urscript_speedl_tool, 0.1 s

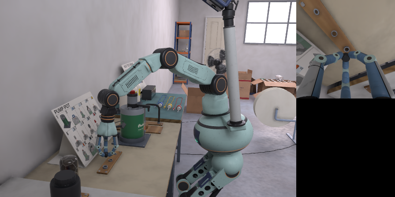R -180 504 1023, -5 100 -5, 22 -4 -97, 16, tips 0 -16 146, 14 8 146, -13 8 146. Base. Camera 582, 0 24 97, 100 -2 0

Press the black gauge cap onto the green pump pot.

speedl(in_tool([0.017, -0.047, -0.131, -0.35, -0.66, 0.17]), a=5)
rq_move(253)
set_thumb([0.000, 0.000, 0.000])
set_index([0.000, 0.000, 0.000])
set_middle([0.000, 0.000, 0.000])
set_base([0.000, 0.000, 0.00])
